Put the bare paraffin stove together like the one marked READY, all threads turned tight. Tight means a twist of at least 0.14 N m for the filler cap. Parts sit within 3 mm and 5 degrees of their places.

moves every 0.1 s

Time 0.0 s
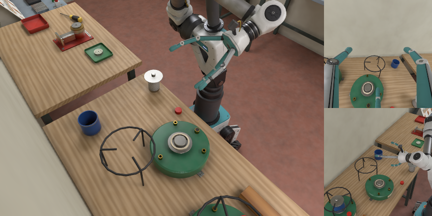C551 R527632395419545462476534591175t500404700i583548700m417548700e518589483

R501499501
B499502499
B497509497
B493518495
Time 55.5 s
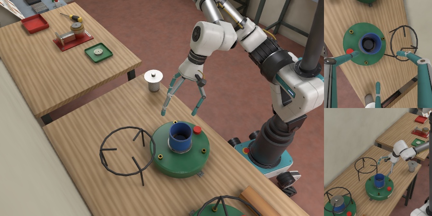C551 R516678401469593479406474523132t500427699i563536700m438536700e547614505

R482491560506493508500e508529551
R481494561507493507500e513526548
R481495561507493505500e514528546
R481498561508493503500e510534541
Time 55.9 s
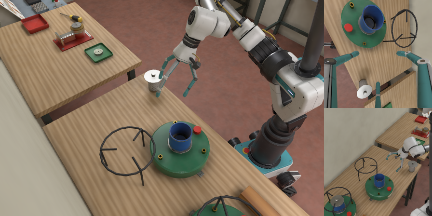C551 R509676423463591483407465513132t500427699i563536700m438536700e551623522

R480499560509493500500e508535536
R480501560510493498500e508532530
R479503560511493496500e510526526
R479505559511493494500e511520522
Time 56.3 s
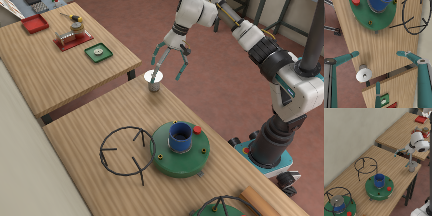C551 R502677445467594490406467501132t500427699i563536700m438536700e554634534

R479507559511493493500
R480510557510493493500
R482514554509494494500
R484518548507495495500
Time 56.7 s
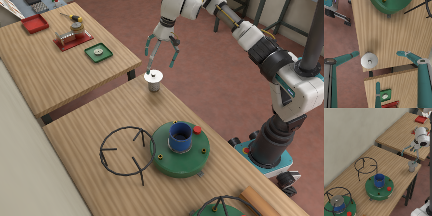C551 R496680463475597497404475491132t500427699i563536700m438536700e558641540

R487520538505497496500
R491522528
R495521516502500499500
R499519508502500500500
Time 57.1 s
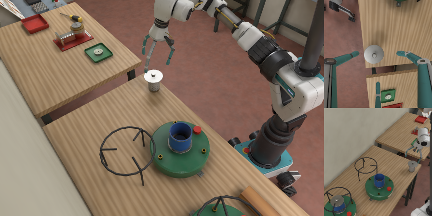C551 R492689475479598500403480487132t500427699i563536700m438536700e560647544

R501513501
R501508499
R501504499
hold
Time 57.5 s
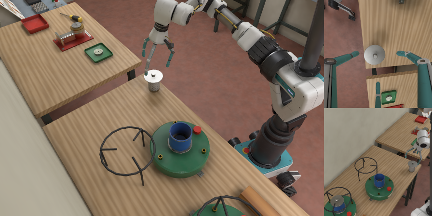C551 R492693476479598502403480487132t500427699i563536700m438536700e560648545

hold
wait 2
R502503499t500507500i495497500m505497500e503499502
R502508499t500512500i490495500m509494500e503502503
R503514500t500513500i490494500m510494500
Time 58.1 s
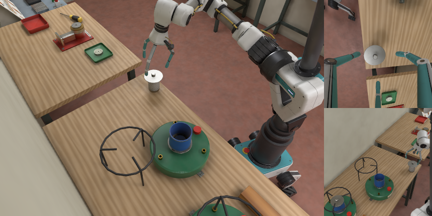C551 R492693475479598502403480487124t500432699i560534699m440535700e561648545

R503519500t500513500i490494500m510494500
R502523500t500513500i490494500m510494500
R502524499t500513500i489494500m510494500
R502522499t500512500i489494500m510494500
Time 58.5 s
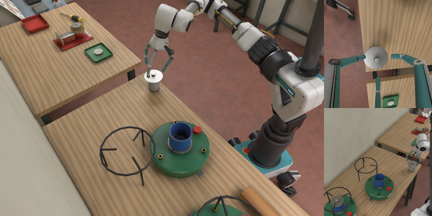C551 R493700476479598502403480487091t500450699i546527699m454526699e561651546

R502519499t500512500i490494500m510494500
R502513500t500512500i490494500m510494500
R502508499t500512500i490494500m511494500
R501504499t500511500i490494500m511494500
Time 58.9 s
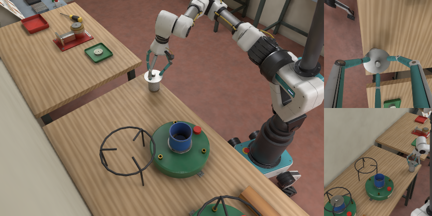C551 R493707476479598502403480487061t500466699i533519700m466519700e562654547

Rt500511501i489494500m511494500
R500503500t500511501i489494500m511494500
Rt500511500i489494500m511494500
Rt500511500i489494500m511494500
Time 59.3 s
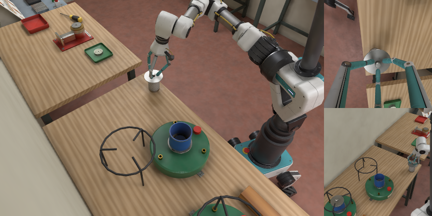C551 R493708476479598501403480487026t500483699i518510700m482510700e562654547

Rt500504500i491495500m509495500
Rt500498500i495497500m500499500
Rt500503499i496497498m505496498
Rt500508498i491495496m510494496
Rt500512497i486493494m515491494
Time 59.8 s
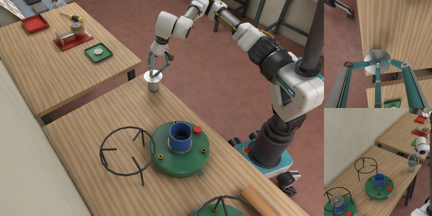C551 R493708476479598501403479487016t500487699i513507700m486508700e562654547

Ri486492494
Rm515491494
R502499499t500509497
R502497499
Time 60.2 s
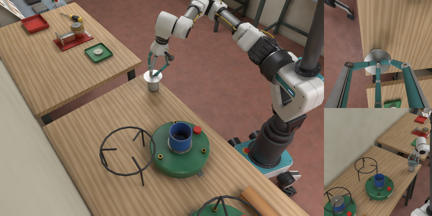C551 R493708476479598501403480487014t500489699i512508700m487508700e562654547

R502494499
R501489499
R501481499
R502473498500499500500
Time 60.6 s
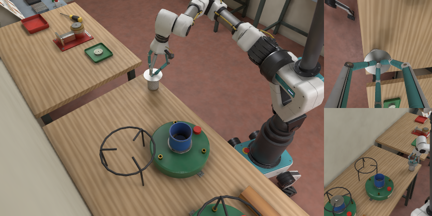C551 R493706476479598502403480487014t500488699i512507700m487508700e562653547

R503462494500498500500e498485495
R505453490500496500500
R507446481500493500500
R511443473500490499500
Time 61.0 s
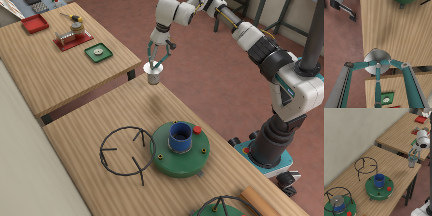C551 R494689472479598500404480481014t500488699i512507700m487508700e560647544

R513445464500488499500
R515448458500486498500e486466473
R517454452501485498500e486465470
R519458448500484499500e487466468
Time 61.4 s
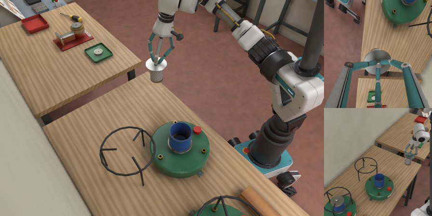C551 R499672457482598497408482465014t500488699i512507699m487508700e555635535

R520464445500484499500e487470467
R520468443500485499500e487473465
R521472442500485499500e486476463
R521475440499485500500e488477463
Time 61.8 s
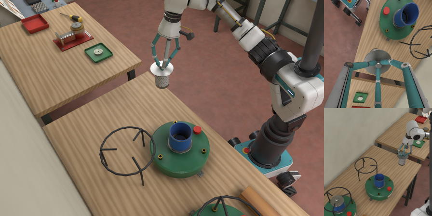C551 R504663440483598495415483451014t500488699i512507699m487508700e550624522

R522479439499484500500e489479462
R522482439499484500500e489481460
R522485438499484499500e489483457
R522489437499485499500e490486457
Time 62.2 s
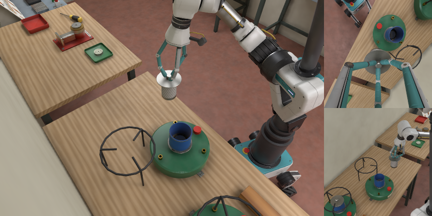C551 R512656415485598490427483434014t500488699i512507699m487508700e546616507

R523492437499485500500e490488455
R523496437499486500500e491491456
R521501440499488501500e492493457
R520506446499491500500e493496461
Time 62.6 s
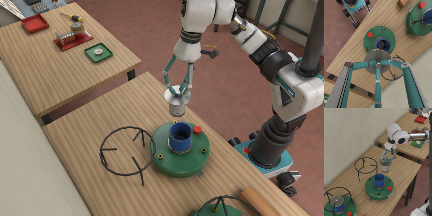C551 R519655394487598488439482423014t500488699i512507699m487508700e543611491

R516513455499494500500e493501469
R513517466499496500500e493504478
R508519479
R505517490
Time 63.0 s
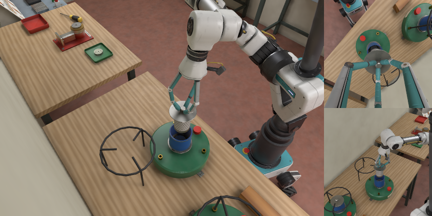C551 R523660383488598487442482420014t500488699i512507699m487508700e541611481

R502513497
R501508500
R501504500
hold
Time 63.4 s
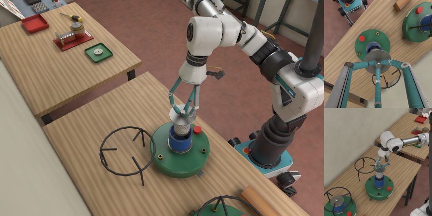C551 R523665382488598486442482421014t500488699i512507699m487508700e540612481

R502500499
hold
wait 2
R501503499501500501500
R501508499
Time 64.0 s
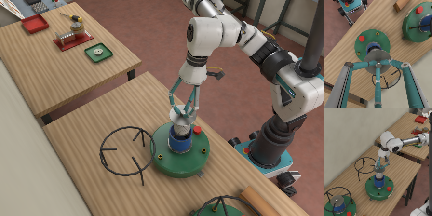C551 R523665382488598486442482421014t500488699i512507699m487508700e540613481

R501517499502500501500
R501524499502500501500
R501531500e494509501
R501534499t500509497i487491494m516492493e493511502
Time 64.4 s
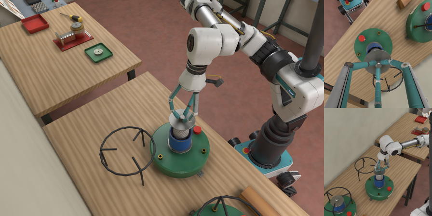C551 R522673382487598489442483420014t500488699i512507699m487508700e538615481

R502533500
R502530500
R501523500m514492494
R502517500
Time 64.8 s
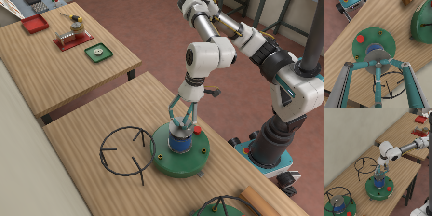C551 R522684382486598489442483420014t500488699i513506699m488508699e536619482

R501512499
R502510499
R501506499i485493495
R501504500
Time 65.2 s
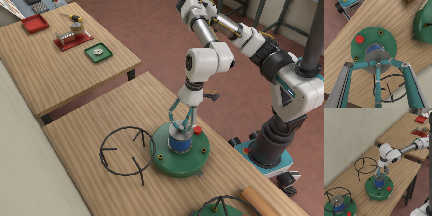C551 R522688382487598489442483420014t500488699i513507699m488508699e535621482

hold
R501501499
hold
hold
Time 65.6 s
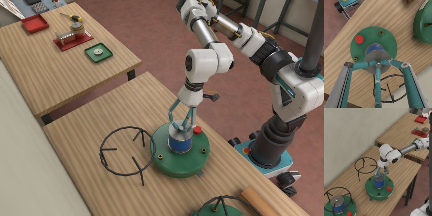C551 R522689382486598489442483420014t500488699i512507699m487508699e534621482

R502499499t500504499i493496498m507495498
R502498499t500501500i500500501m501500500
R501494499t500499500i501500500m499501500
R501490499t500498500i501501500
R497483498500501501500t500498499i502501499m499501499
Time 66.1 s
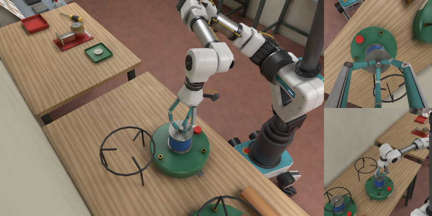C551 R522688382487598489442483420018t500487699i514508700m485509700e535621482

R492478497499502501500t500498500m498501500
R480477492497506502500t500491500i507504500m493504500e503494496
R467479488495510503500t500488501i509505500m491504500e502496496
R455484484493515504500i507504500m494503500e500499493
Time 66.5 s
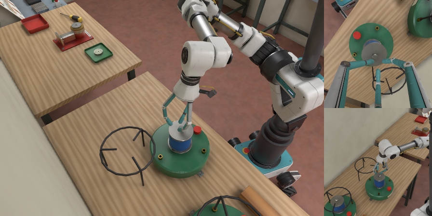C551 R516681380484598487438480424034t500477699i520512700m479512699e536618480

R447490481492518504500
R442495479494520500500
R440499479498520496500
R443502479502519491500m499500500e493513447
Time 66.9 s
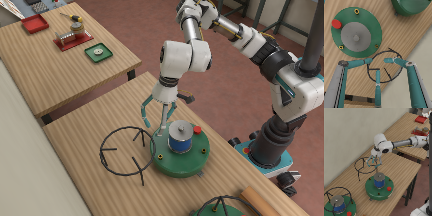C551 R496678373481597484423475441041t500473700i523514700m477513699e534620473

R448505480506517489500e497514434
R456508482507515488500e501517429
R462510484508513489500
R467515487507510491500
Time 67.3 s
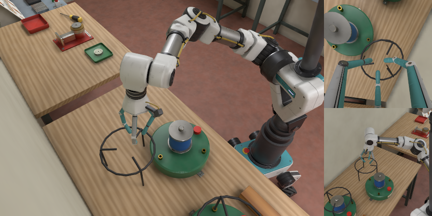C551 R480681368493600494411492456041t500473700i523514700m476513699e534625449

R472519489506508494500
R482520493504505497500
R491519497502503499500
R497514500
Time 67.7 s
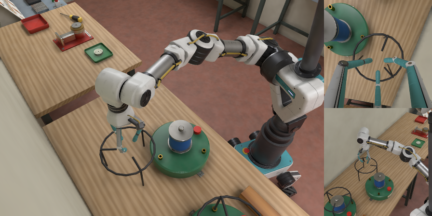C551 R472688365500600500407500462041t500473700i523514700m476513699e536634431

R500510501
hold
R502502500
hold
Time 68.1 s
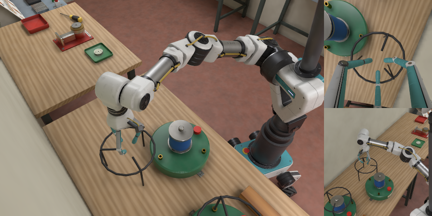C551 R472691365500600500407500462041t500473700i523514700m476513699e535635432

R502500500
hold
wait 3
R503499501
hold
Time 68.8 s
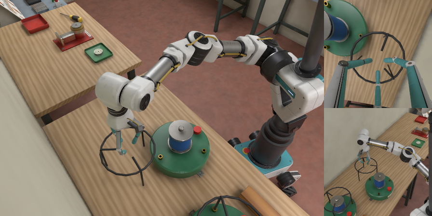C551 R472691365500600500407500463041t500473700i523514700m476513699e535635432

hold
R503499500
hold
hold
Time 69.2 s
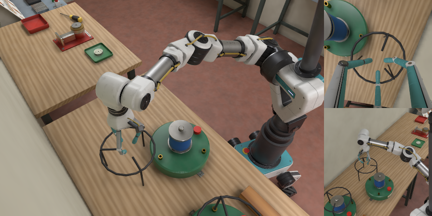C551 R472691366500600500407500463041t500473700i523514700m476513699e535635432

R503503500t500498500i501500500m499501500
R503507500t500493500i506503500m494504500
R502513500t500487500i511506500m489506500
R502517500t500484500i514508500m486508500
